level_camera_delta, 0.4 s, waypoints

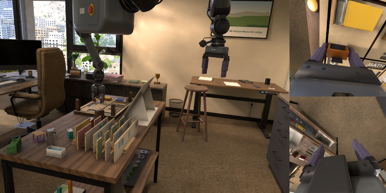R 331 142 1051, 0 100 0, 63 0 -78, 94. L -347 501 1738, 0 100 0, 97 0 -25, 69. Base. Camera 544, 1 25 97, 100 -5 0

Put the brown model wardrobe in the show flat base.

L500456500 B500500500
